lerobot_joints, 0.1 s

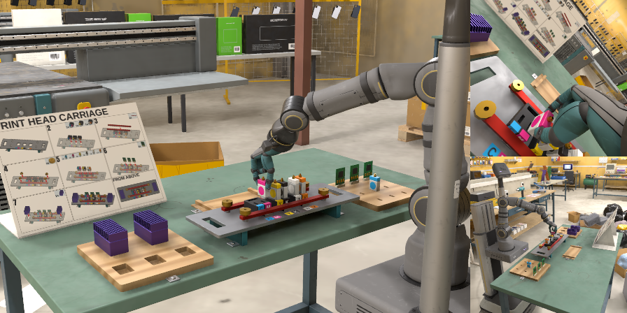R joints -10 -3 20 115 -28 38 47, 439 182 938, 0 -1 -100, 100 2 0, 14, tips 12 20 104, 12 57 105, 5 37 53. Torso joints 431. Base. Camera -693 1029 1390, 80 -54 -26, -56 -83 -1
{"j1.pos": -10.5, "j2.pos": -3.0, "j3.pos": 20.5, "j4.pos": 115.4, "j5.pos": -27.6, "j6.pos": 38.0, "j7.pos": 47.2, "grip.pos": 17, "thumb_x.pos": 11.5, "thumb_y.pos": 20.4, "thumb_z.pos": 104.0, "index_x.pos": 12.2, "index_y.pos": 56.5, "index_z.pos": 105.2, "middle_x.pos": 5.2, "middle_y.pos": 37.3, "middle_z.pos": 53.0, "t1.pos": 430.6, "forward.pos": 0.0, "left.pos": 0.0, "turn_left.pos": 0.0}

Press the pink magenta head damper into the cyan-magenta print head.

{"j1.pos": -10.4, "j2.pos": -2.7, "j3.pos": 20.5, "j4.pos": 115.5, "j5.pos": -28.0, "j6.pos": 37.8, "j7.pos": 48.0, "grip.pos": 0, "thumb_x.pos": 14.5, "thumb_y.pos": 46.8, "thumb_z.pos": 94.3, "index_x.pos": 17.3, "index_y.pos": 30.6, "index_z.pos": 94.5, "middle_x.pos": 5.2, "middle_y.pos": 36.9, "middle_z.pos": 53.7, "t1.pos": 430.6, "forward.pos": -0.1, "left.pos": 0.0, "turn_left.pos": 0.0}
